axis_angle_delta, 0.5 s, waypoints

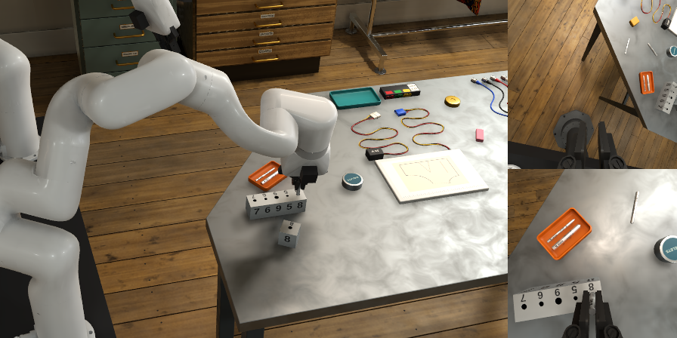R 634 -181 91, 9 33 -94, 97 -26 0, 7. L 436 193 257, 33 -11 -94, 34 -91 23, 14. Camera 37 -1312 1182, 30 70 -64, 93 -35 5

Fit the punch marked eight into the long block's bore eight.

right position: 0.0 0.0 -0.6; rotation: 0.41 0.15 0.90 0.8; gripper: 0.0
left position: 0.0 0.0 0.0
